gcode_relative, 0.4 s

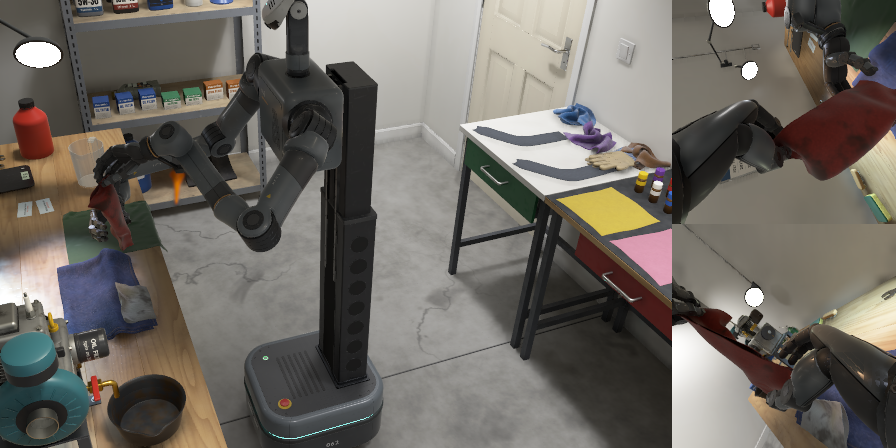R 592 -16 215, -34 94 -2, 94 34 1, 55, tips 17 11 124, 27 82 125, 6 82 124, -16 82 121. L 599 51 394, 79 33 -52, -39 92 1, 0, tips 16 -44 121, 24 -57 125, 6 -55 124, -13 -49 121. Base. Camera 637 1774 1366, -31 -77 -56, -93 36 2

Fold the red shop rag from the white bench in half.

T1 G91 G1 X-0.4 Y3.3 Z-0.3 A0.0 B0.0 C0.0 S38.0
T1 M100 (thumb) 0.9 17.8 -2.0
T1 M100 (index) -0.9 -9.5 -1.0
T1 M100 (middle) 0.0 -5.5 -1.0
T1 M100 (ring) 0.8 -6.0 0.0
